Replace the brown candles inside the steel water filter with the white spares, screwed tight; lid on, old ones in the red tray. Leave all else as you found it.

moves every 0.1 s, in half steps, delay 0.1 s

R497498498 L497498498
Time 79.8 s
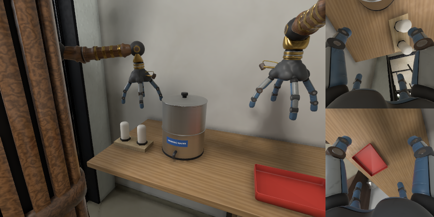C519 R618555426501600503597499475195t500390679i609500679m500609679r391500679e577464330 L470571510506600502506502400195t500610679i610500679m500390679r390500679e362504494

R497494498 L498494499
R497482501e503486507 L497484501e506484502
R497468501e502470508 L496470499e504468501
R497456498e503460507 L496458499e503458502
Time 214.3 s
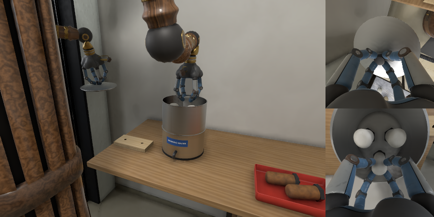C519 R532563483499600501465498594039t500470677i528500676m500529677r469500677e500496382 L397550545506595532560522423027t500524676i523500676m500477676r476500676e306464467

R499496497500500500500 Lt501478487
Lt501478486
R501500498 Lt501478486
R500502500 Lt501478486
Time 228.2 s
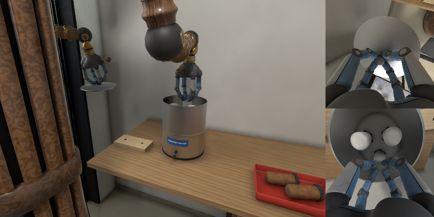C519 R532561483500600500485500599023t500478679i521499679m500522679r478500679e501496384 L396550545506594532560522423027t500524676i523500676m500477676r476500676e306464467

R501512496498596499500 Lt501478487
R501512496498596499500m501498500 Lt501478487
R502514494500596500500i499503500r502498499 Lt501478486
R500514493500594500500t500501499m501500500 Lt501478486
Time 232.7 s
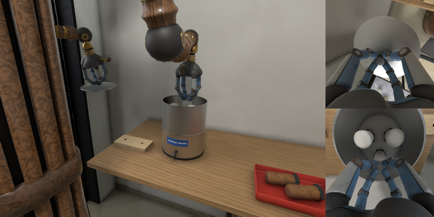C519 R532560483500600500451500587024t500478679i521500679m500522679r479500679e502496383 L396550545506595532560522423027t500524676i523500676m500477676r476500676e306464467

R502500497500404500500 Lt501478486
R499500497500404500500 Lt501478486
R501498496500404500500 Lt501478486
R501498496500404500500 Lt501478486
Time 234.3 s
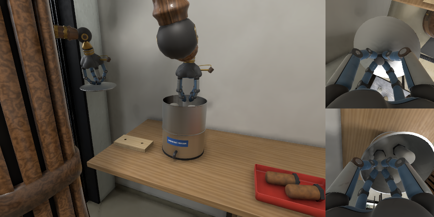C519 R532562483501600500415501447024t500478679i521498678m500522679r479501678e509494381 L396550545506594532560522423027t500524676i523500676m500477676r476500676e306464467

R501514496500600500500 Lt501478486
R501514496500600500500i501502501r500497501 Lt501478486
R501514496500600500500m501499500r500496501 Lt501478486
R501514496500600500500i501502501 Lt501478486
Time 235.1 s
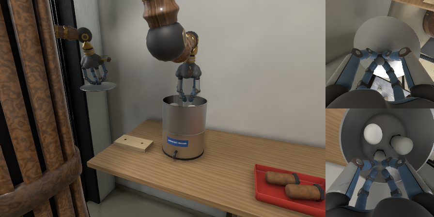C519 R532562483500600500442500582023t500479679i521499678m500522679r478500680e502496383 L396550545506594532560522423027t500524676i523500676m500477676r476500676e306464467

R501512496500598500500r502498499 Lt501478486
R501514496500598500500t500499500i500504501m500498499r502498499 Lt501478487
R501514496500596500500e501500503 Lt501478487
R501512496500594500500 Lt501478486
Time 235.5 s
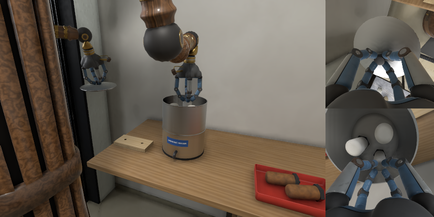C519 R532562483500600500521500598023t500478679i522499679m500522679r478499679e500496384 L396550545506594532560522423027t500524676i523500676m500477676r476500676e306464467

R502512494500596500500m500498500 Lt501478486
R499512494500596500500i499504501r503499499 Lt501478486
R499512494498594499500 Lt501478486
R499512494500594500500i498504500 Lt501478486
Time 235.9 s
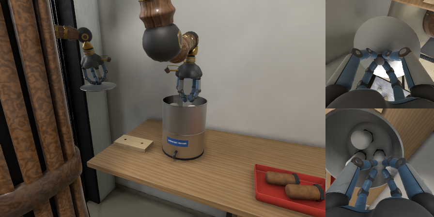C519 R532562484500600500580500560023t500478679i523500680m500521679r478499680e499496385 L396550545506594532560522423027t500524676i523500676m500477676r476500676e306464467

R500512493500596500500t500501500r504500498 Lt501478487
R499512494500596500500 Lt501478487
R499512494500596500500 Lt501478487
R499512494499594502500i498503499 Lt501478486
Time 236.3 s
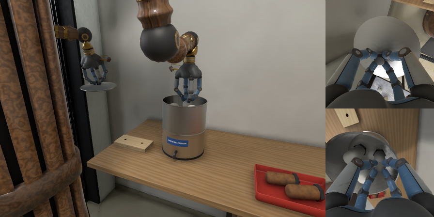C519 R532562483501600500600499500023t500478679i522500680m500521679r477499679e497496385 L396550545506594532560523423027t500524676i523500676m500477676r476500676e306464467

R499512494499594502500i497503499 Lt501478486
R499512494500596500500 Lt501478486
R499512494500596500500t500501499m500499499r505500497 Lt501478486
R501512496500594500500i497503498 Lt501478486
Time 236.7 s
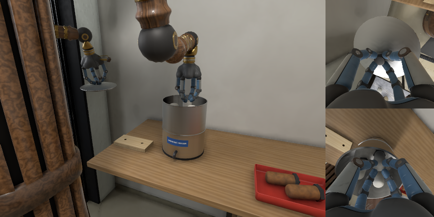C519 R532562483501600500575499434023t500479679i522500680m500521679r477499679e496496385 L396550545506594532560523423027t500524676i523500676m500477676r476500676e306464467

R501512496500594500500i497502498r506501497 Lt501478486
R501512496502596501500i497502498 Lt501478487
R502512494502592501500i496502498 Lt501478487
R501512496500562500500m499498500r507500498 Lt501478486
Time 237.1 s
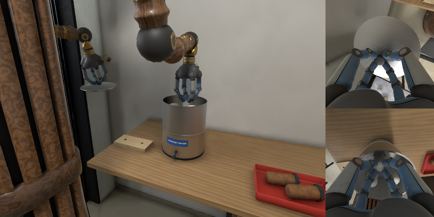C519 R532562483501600500514500401023t500479678i522501679m501522678r477500679e495496386 L396550545506594532560522423027t500524676i523500676m500477676r476500676e306464467

R501512496500526500500 Lt501478486
Rt500500501m499497500 Lt501478486
Ri495501498 Lt501478486
R502512494m498497500 Lt501478486
R502502494r507499497 Lt501478487
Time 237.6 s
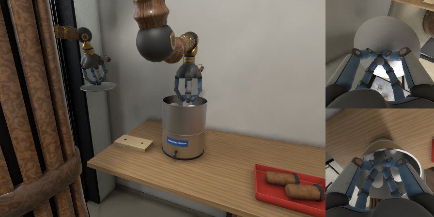C519 R532562483500600500495500400023t500479679i522501679m501522679r478500679e494496386 L396550545506594532560522423027t500524676i523500676m500477676r476500676e306464467

R501490496500498500500i494501498 Lt501478487
R501488496500470500500i495500498r507500497e510500499 Lt501478486
R501492496500432500500i499499500m500501500r502500499 Lt501478486
R502498494500412500500i503498501m501502500r496500501 Lt501478486
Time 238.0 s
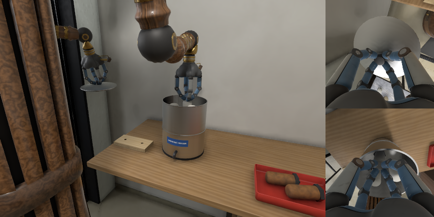C519 R532561483500600499521499402021t500479679i517501678m499519679r484500677e495497385 L397550545506595532560522423027t500524676i523500676m500477676r476500676e306464467

R499498497502408501500r495500502 Lt501478486
R499500497502408501500i503499501 Lt501478486
R499500497500408500500 Lt501478487
R502500497500408500500 Lt501478487
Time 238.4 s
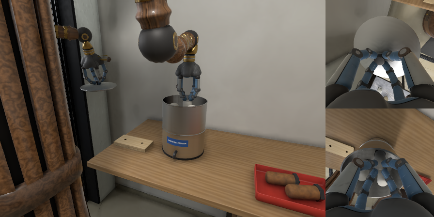C519 R532561483500600500575500433022t500479679i520500679m500521679r480500678e496497385 L396550545506594532560523423027t500524676i523500676m500477676r476500676e306464467

R502500497500408500500 Lt501478486
R502500497500408500500 Lt501478486
R502498497500408500500 Lt501478486
R499498497500408500500 Lt501478486
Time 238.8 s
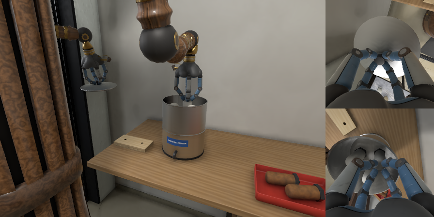C519 R532561483500600500600500499022t500479679i521500679m500521679r480500678e496497385 L397550545506595532560522423027t500524676i523500676m500477676r476500676e306464467

R499498497500408500500 Lt501478486
R502500497500408500500e518496502 Lt501478487
R502500497499408502500 Lt501478487
R502500497499408502500 Lt501478486
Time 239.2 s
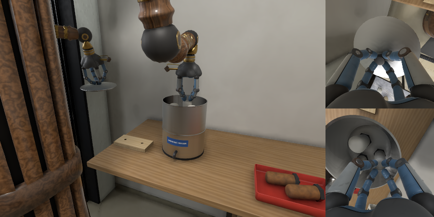C519 R532561483500600500576500565022t500479679i521500679m500521679r480500678e498496384 L396550545506594532560522423027t500524676i523500676m500477676r476500676e306464467

R499498497500408500500 Lt501478486
R501498496500408500500 Lt501478486
R501500496500408500500 Lt501478486
R499500497500406500500 Lt501478486
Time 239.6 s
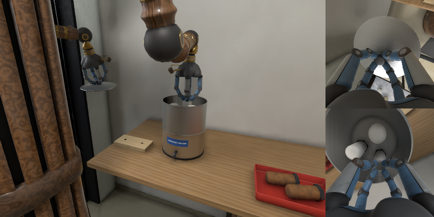C519 R532561483500600500505500600022t500479679i521500679m500521679r480500679e500496384 L396550545506595532560522423027t500524676i523500676m500477676r476500676e306464467

R499498497500404500500 Lt501478487
R502498497500404500500 Lt501478487
R502500497500404500500 Lt501478486
R501504496500410500500e520496499 Lt501478486
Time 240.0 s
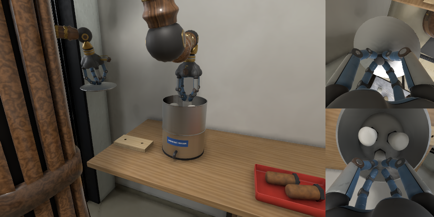C519 R532561483500600500443500582022t500479679i521500679m500521679r480500679e501496383 L396550545506595532560522423027t500524676i523500676m500477676r476500676e306464467

R499518497500446500500 Lt501478486
R502532497500490500500 Lt501478486
R501530496500540500500r499501500 Lt501478486
R501528496500580500500 Lt501478487
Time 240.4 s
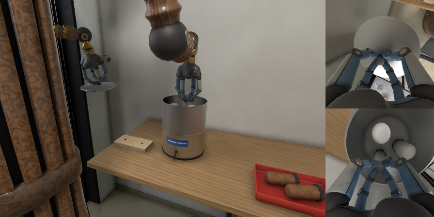C519 R532562483500600500423500563022t500479679i522499678m501521678r479499678e503495383 L396550545506594532560523423027t500524676i523500676m500477676r476500676e306464467

R501528496499596502500t500500499i500502501r499501501 Lt501478487
R501528496497600501500m499500501 Lt501478486
R501528496498600499500i500503501 Lt501478486
R500528493498598499500r499502502 Lt501478486
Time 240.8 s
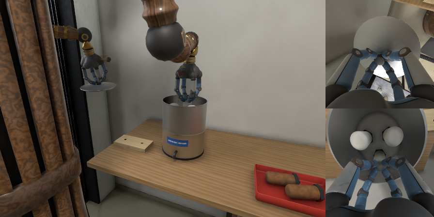C519 R532562484500600500483500599022t500478679i522498678m501521678r479499678e502496384 L396550545506594532560522423027t500524676i523500676m500477676r476500676e306464468

R500528493498596499500t500503498i497503499m499498499r502502499 Lt501478486
R500528493498594499500t500505497i493502497m499494497r505501497 Lt501478486
R500528493500594500500t500505498 Lt501478487
R500528493499596502500 Lt501478487
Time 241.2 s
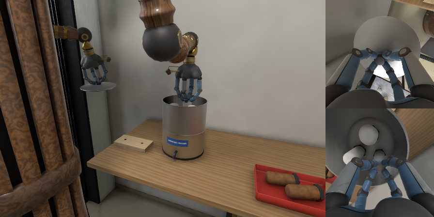C519 R532563484501600501560499580020t500480678i522497677m501520677r479498677e499496384 L396550545506594532560522423027t500524676i523500676m500477676r476500676e306464468

R500526493497596501500 Lt501478486
R500526493497596501500 Lt501478486
R500526493500596500500r506501498 Lt501478486
R497526493500596500500 Lt501478486
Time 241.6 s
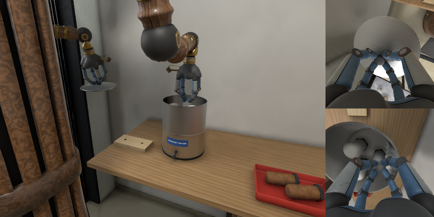C519 R532563483500600500598500521021t500480678i522495677m503520677r478501677e497496385 L396550545506594532560523423027t500524676i523500676m500477676r476500676e306464468

R499528494500596500500 Lt501478486
R499528494499596502500 Lt501478487
R499528494499598502500e500500500 Lt501478487
R499528494498598499500e499500497 Lt501478486
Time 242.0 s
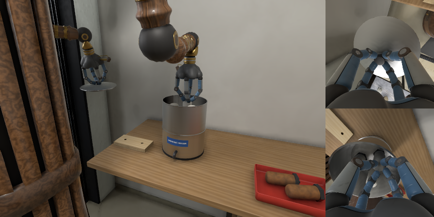C519 R532563483500600500591500459021t500479678i521494678m507520677r479510677e497496386 L396550545506594532560523423027t500524676i523500676m500477676r476500676e306464468

R497526493500598500500 Lt501478486
R497526493500598500500 Lt501478486
R496526495500598500500 Lt501478486
R496526495500598500500i495504498 Lt501478486
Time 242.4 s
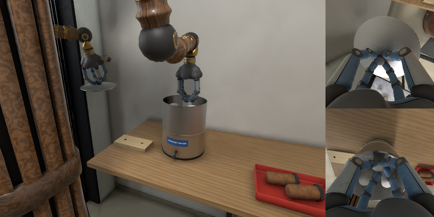C519 R533563483501600500533500406021t500478679i519497677m511518676r482517674e496496386 L396550545506594532560523423027t500524676i523500676m500477676r476500676e306464468

R493526496499586502500 Lt501478487
R493524496499550502500 Lt501478487
Lt501478486
R493524496 Lt501478486
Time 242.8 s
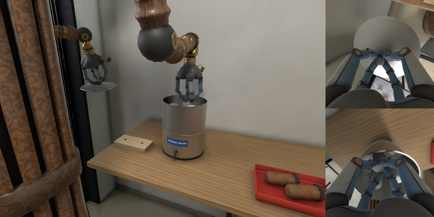C519 R533563483501600500496500400019t500478679i519496677m512517675r486519672e495496386 L397550545506594532560523423027t500524676i523500676m500477676r476500676e306464468

Lt501478486
R493518496i497504499m491499501r498484503 L508496496t501478486
R493496496t500503499i500504500m491501502r496484504 L527494484500506500500t501478486
R496472495t500498499i505503501m491507503r491485505 L549494470499512502500t501478486
R507452490503502499500t500490500i514501502m493514503r483489505 L570492456498516503500t501478487
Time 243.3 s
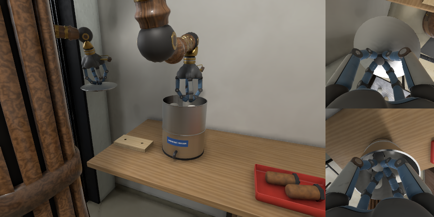C519 R532562483501600500496500400018t500479678i518499677m506518677r484506675e495497386 L400550543507595532558522421027t500524676i523500676m500477676r476500676e308465469

R523446477509496494500t500483501i519500502m496519502r480496503 L586488447496520502500t501478487e540510534
R546462456515490488500t500485500i516500501m497517501r483497501 L589486442496522502500t501478486e544508539
R566476441520486484500t500491500 L588486443499522502500t501478486e548512537
R575482435521484483500r495500500 L590490445497520501500t501478486e554516534
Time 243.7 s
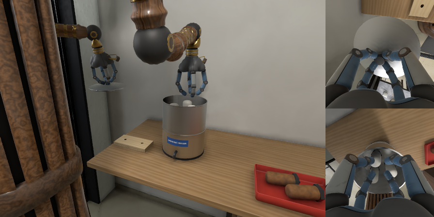C519 R538553479505600506500506400051t500464679i535500679m501535679r465500679e491498380 L416548534509595528546521414027t500524676i523500676m500477676r476500676e314467474

R575484437517482482500 L590490447497520501500t501478486e560516533
R577490438511484483500 L589490449497522501500t501478486e562516529
R576496440506484484500 L589492449497522501500t501478486e565516529
R578498441499484487500 L590492447498522499500t501478487e569516527
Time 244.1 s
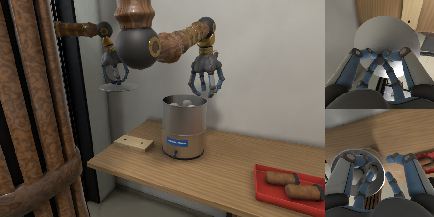C519 R557549464516596521516519403060t500460679i539500679m500540679r460500678e482500368 L439546520513596524529520406027t500524676i523500676m500477676r476500676e330471482

R578500441495484489500 L589492446498522499500t501478487e570514525
R577504438492484490500 L589492446498520499500t501478487e572514522
R575508437492484490500 L589492446500522500500t501478486
R576508440492486490500 L588494448500522500500t501478486
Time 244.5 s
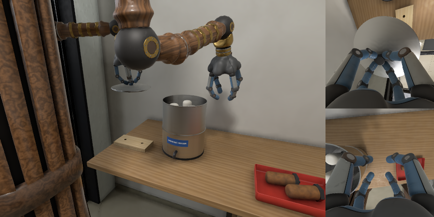C519 R575550452521596520531513406060t500460679i539500679m500540679r460500678e484500367 L460545509516597521513519403027t500524676i523500676m500477676r476500676e346474487

R575508442491486492500 L587496445498522499500t501478486e579510512
R575508442491484492500 L587498445499522497500t501478486e579506514
R575510442491484492500 L588500448499522497500t501478486e582504511
R572510442493486493500 L588500448499522497500t501478486e581504508
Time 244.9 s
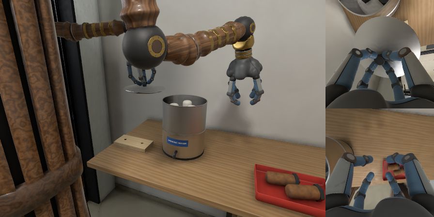C519 R592552439525595517543505410060t500460679i539500679m500540679r460500678e490499369 L480544497519597517496518402027t500524676i523500676m500477676r476500676e365476490

R564506447493488493500 L587498450501520496500t501478487e582500507
R545504461493490496500 L585498448501520496500t501478487e582496507
R528500476496494495500 L585498448501522496500t501478486e583490505
R511500488 L585498448502522497500t501478486e585488502
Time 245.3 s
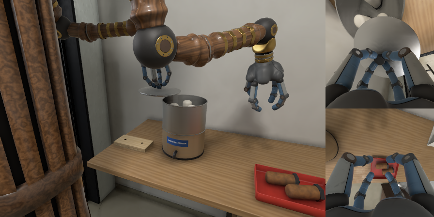C519 R605554429527595515551499414060t500460679i539500679m500540679r460500678e494499370 L500545486522597513481517403027t500524676i523500676m500477676r476500676e383475491

L584498450501522496500t501478486e587484500
R496498499 L584498450501522496500t501478486e585482499
L578502456501520496500t501478486e580482496
L555516467501514496500t501478486e556490492
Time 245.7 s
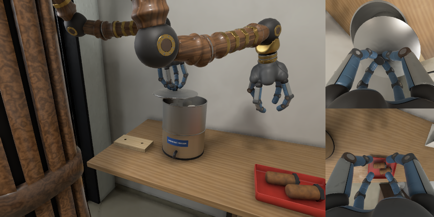C519 R606554428528595514551498414060t500460679i539500679m500540679r460500678e494499370 L517545476525596510467518407027t500524676i523500676m500477676r476500676e398473491

L532522481501508496500t501478486
R496496499 L512512493501504496500t501478486
Lt501478486
Lt501478487
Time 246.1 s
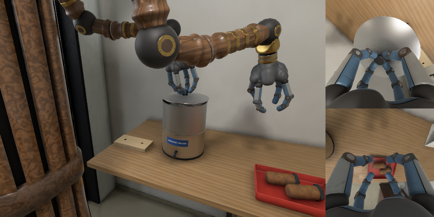C519 R606554428528595514551498414060t500460679i539500679m500540679r460500678e494499370 L527549470526596509460519410027t500524676i523500676m500477676r476500676e407472489

L494498501t501478487
Lt501478486
Lt501478486
R497498501 L497498501t501478486
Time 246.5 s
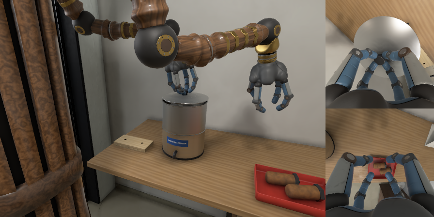C519 R606554428528595514551498414060t500460679i539500679m500540679r460500678e494499370 L526549471527596508460519410027t500524676i523500676m500477676r476500676e406472489

L496498502t501478486
L494498501t501478486
Lt501478486
Lt501478486
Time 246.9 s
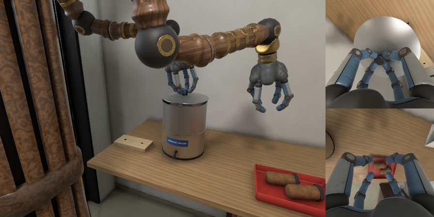C519 R606554428528595514551498414060t500460679i539500679m500540679r460500678e494499370 L527549471527596509460519410027t500524676i523500676m500477676r476500676e406472489

Lt501478487
L497500498t501478487
L495506497t501478486
L495510497t501478486
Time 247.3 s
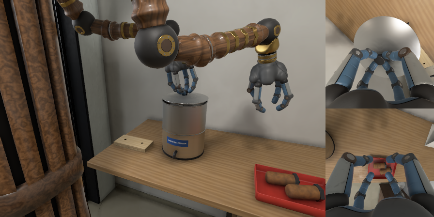C519 R606554428528595514551498414060t500460679i539500679m500540679r460500678e494499370 L526550471527596509460519410027t500524676i523500676m500477676r476500676e406472489

L496510499t501478486
L496508499t501478486
L497508498t501478487
L497506498t501478487
